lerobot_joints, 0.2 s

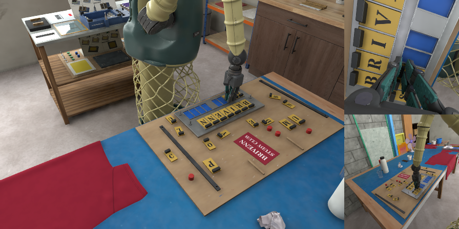R joints 141 0 6 129 -21 -13 132, 562 -177 45, 1 -1 -100, -96 29 -1, 11. Torso joints 604. Base. Camera 1056 -1213 845, -50 58 -64, 76 65 0
{"j1.pos": 141.5, "j2.pos": -0.4, "j3.pos": 6.3, "j4.pos": 128.9, "j5.pos": -20.6, "j6.pos": -13.2, "j7.pos": 131.9, "grip.pos": 10, "t1.pos": 604.3, "forward.pos": 0.0, "left.pos": 0.0, "turn_left.pos": 0.0}

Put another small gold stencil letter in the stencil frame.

{"j1.pos": 141.1, "j2.pos": 0.2, "j3.pos": 6.3, "j4.pos": 128.6, "j5.pos": -20.6, "j6.pos": -13.4, "j7.pos": 131.6, "grip.pos": 0, "t1.pos": 604.0, "forward.pos": 0.0, "left.pos": 0.0, "turn_left.pos": 0.0}
